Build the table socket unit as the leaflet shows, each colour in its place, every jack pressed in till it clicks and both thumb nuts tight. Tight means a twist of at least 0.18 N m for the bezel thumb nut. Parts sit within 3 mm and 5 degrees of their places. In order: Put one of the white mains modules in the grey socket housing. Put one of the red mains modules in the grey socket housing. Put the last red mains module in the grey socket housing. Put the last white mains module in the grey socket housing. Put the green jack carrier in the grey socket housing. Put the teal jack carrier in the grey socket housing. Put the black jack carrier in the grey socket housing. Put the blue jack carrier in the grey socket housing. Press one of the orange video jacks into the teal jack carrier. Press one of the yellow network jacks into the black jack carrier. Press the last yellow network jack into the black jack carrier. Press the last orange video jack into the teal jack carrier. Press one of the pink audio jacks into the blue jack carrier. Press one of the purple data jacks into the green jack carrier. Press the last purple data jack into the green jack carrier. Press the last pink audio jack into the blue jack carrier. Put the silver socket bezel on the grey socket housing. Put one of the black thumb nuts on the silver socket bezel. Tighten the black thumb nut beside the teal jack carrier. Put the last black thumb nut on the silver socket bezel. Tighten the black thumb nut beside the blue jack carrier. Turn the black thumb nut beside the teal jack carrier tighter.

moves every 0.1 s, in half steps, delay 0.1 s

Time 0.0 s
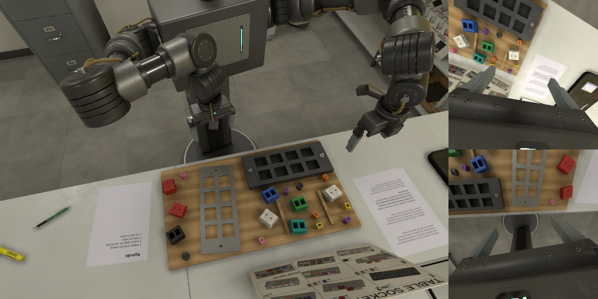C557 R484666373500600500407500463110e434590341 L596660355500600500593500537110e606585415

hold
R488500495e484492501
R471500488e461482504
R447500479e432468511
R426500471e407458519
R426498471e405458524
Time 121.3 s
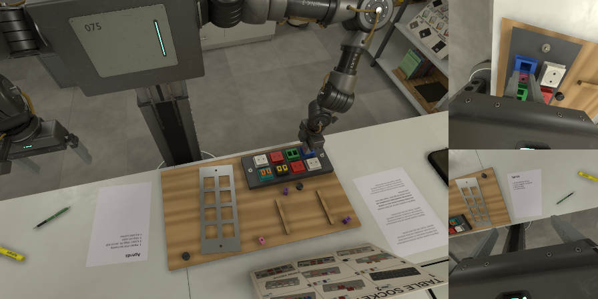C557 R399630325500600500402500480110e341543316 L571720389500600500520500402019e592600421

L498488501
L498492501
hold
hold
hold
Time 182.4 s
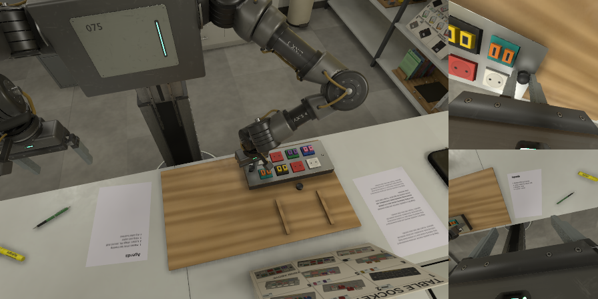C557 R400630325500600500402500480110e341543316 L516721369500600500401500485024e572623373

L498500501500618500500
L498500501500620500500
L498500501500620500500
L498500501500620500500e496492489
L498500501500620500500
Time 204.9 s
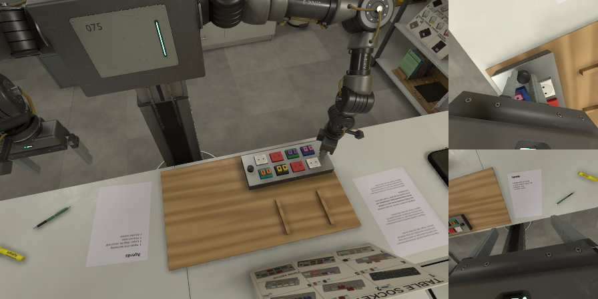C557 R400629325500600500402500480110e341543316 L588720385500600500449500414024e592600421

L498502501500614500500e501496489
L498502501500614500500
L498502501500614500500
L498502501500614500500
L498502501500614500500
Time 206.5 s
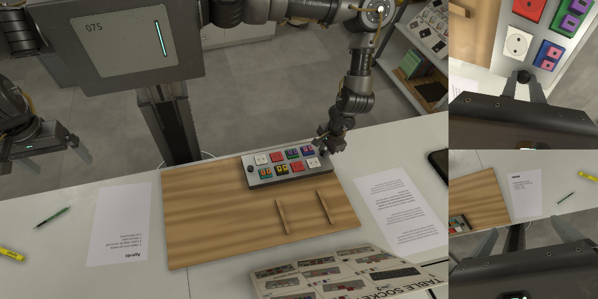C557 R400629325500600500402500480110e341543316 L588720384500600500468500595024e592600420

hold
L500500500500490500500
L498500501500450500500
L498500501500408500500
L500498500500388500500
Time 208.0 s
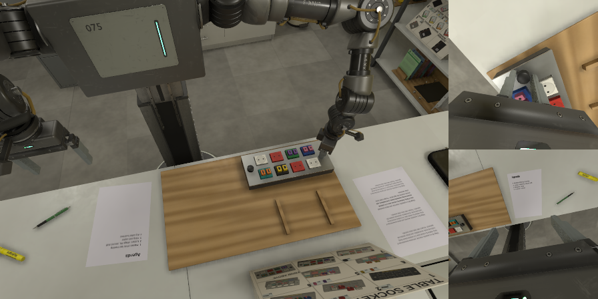C557 R400630325500600500402500480110e341543316 L587721385500600500460500408030e592601421

L500500500500384500500
L501500502500382500500
L500500500500382500500
L500500500500380500500
L500500500500380500500
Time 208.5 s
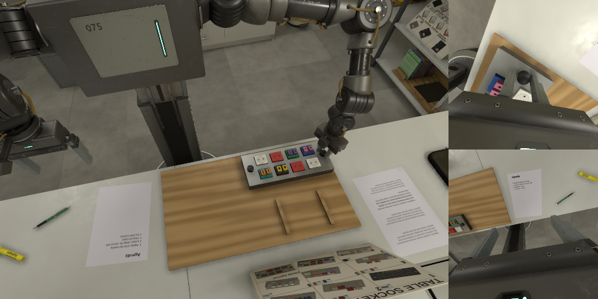C557 R400629325500600500402500480110e341543316 L587721384500600500562500421030e592602422

L500500500500382500500
L498500501500382500500e501498496
L500498500500382500500
L499498498500382500500
L498500501501382502500
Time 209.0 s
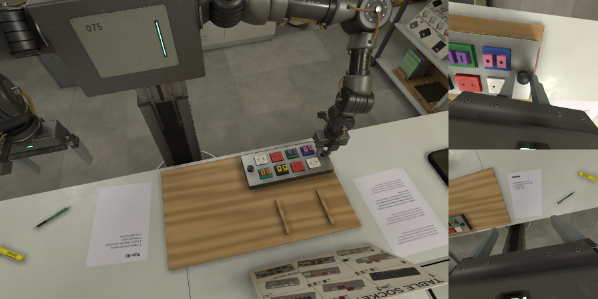C557 R400630325500600500402500480110e341543316 L588721384500600500596500528030e592602422

L498500501500380500500
L501500502500382500500
L500500500500388500487
L500500500500430500500
hold
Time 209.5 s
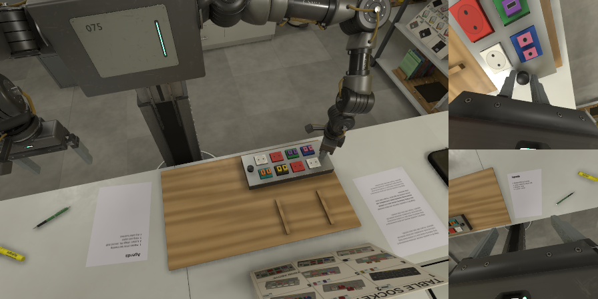C557 R400629325500600500402500480110e341543316 L587721385500600500535500594030e592603423

L500500500500496500500
L500498500500508500500
L500498500500550500500
L500498500500594500490
L500496500500616500500e501492497
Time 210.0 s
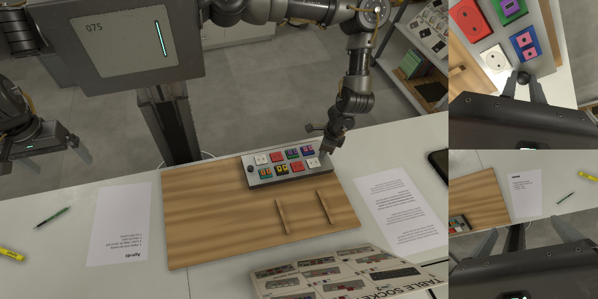C557 R400629325500600500402500480110e341543316 L587721385500600500553500585025e592603423

L500496500500618500500
L499496498500618500500
L499496498500622500500
L499496498500622500500
L497496499500620500500
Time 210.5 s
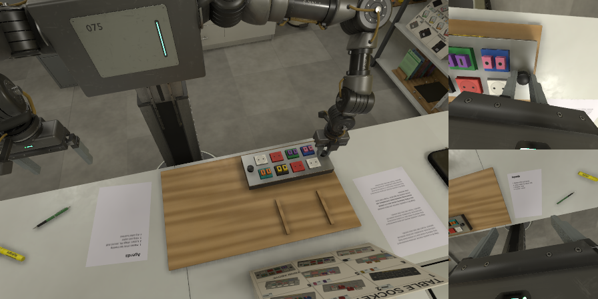C557 R400629325500600500402500480110e341543316 L588721385500600500598500482025e592602422

L497496499500620500500
L497498499500620500500e501496496
L497496499500620500500
L496496499500620500500
L496496499500622500500
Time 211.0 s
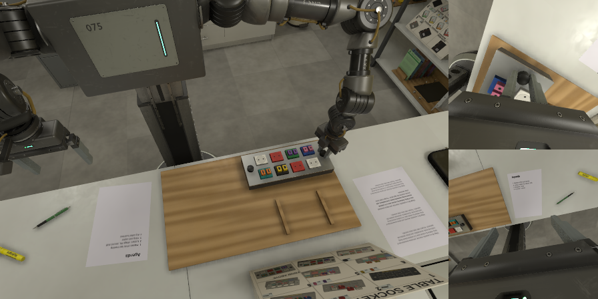C557 R400629325500600500402500480110e341543316 L588721384500600500528500404025e592602422

L496496501500622500500
L496496501500622500500e501494491
L496496501500620500500
L496496501500620500500
L496496501500620500500
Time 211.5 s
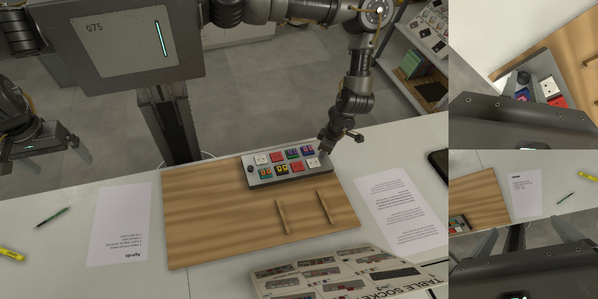C557 R400630325500600500402500480110e341543316 L588721384500600500435500424025e592601421

L496496501500622500500
L497496503500620500500
L497496503500620500500
L499496503500620500500
L499496503500620500500
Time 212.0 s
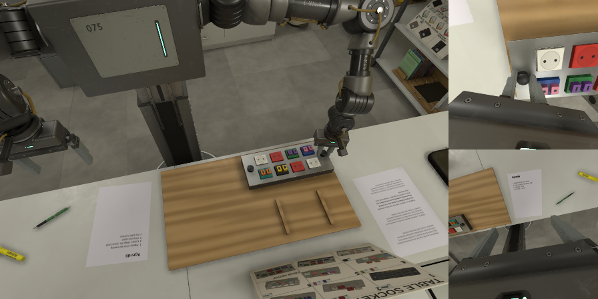C557 R400630324500600500402500480110e341543316 L588721384500600500406500535025e592601421

L499496503500618500500e501496496
L499496503500620500500
L501496502500614500500
L501496502500574500500
hold
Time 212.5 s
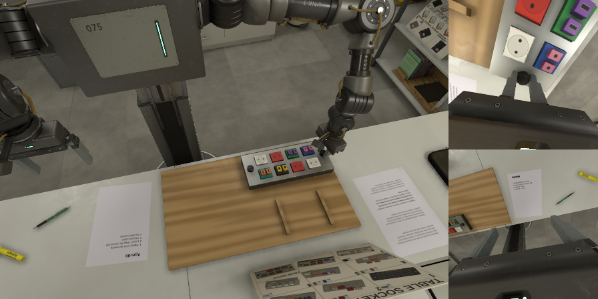C557 R400630324500600500402500480110e341543316 L587721384500600500471500596025e592600420

hold
hold
L501496502500500500514
L501496502500500500506
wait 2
L497500499500472500500
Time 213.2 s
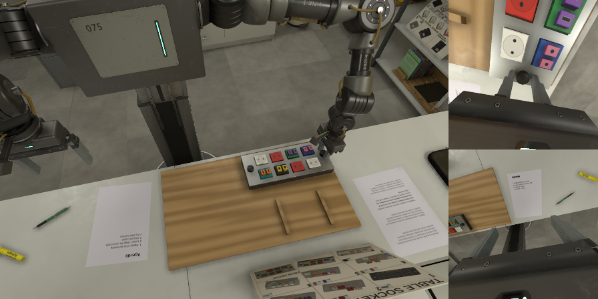C557 R400629325500600500402500480110e341543316 L588721385500600500476500597039e592600420

L499500498500426500500
L500500500500392500500
L501500502500382500500e500500500
L498500501500380500500
L499500498500380500500
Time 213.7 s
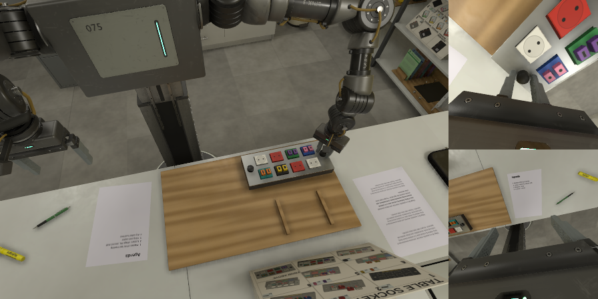C557 R400629325500600500402500480110e341543316 L588721385500600500414500552031e592600420

L500500500502380499500
L500500500502378499500
L500500500500382500500
L500498500500378500500
L500498500500378500500e501496502
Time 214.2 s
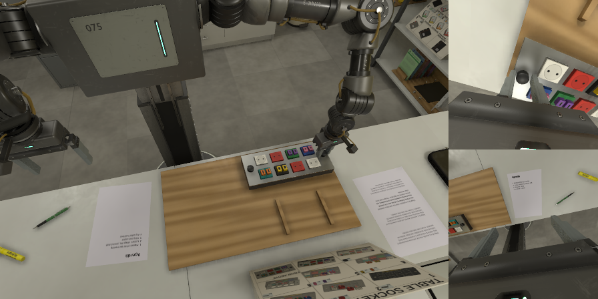C557 R400630325500600500402500480110e341543316 L588721384500600500415500447031e592601421

L500500500500380500500
L500500500500380500500
L500500500500382500500
L500500500500382500500
L498500501502380499500
